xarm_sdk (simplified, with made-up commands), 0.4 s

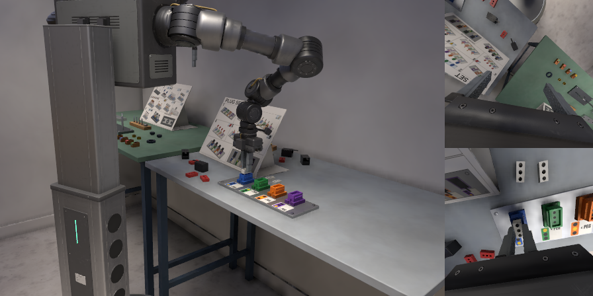R 308 -365 68, 0 1 -100, -40 -92 0, 15. L 524 61 424, 0 0 -100, 0 100 0, 110. Base. Camera -931 -902 503, 86 44 -26, 46 -89 2
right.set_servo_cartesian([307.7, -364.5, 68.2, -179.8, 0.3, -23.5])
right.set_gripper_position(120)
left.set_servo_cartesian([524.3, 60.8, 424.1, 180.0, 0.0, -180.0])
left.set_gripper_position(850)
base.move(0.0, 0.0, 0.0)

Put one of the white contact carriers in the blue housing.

right.set_servo_cartesian([307.2, -364.2, 59.3, -179.7, 0.3, -23.5])
right.set_gripper_position(0)
left.set_servo_cartesian([524.2, 60.9, 424.2, 180.0, 0.0, -180.0])
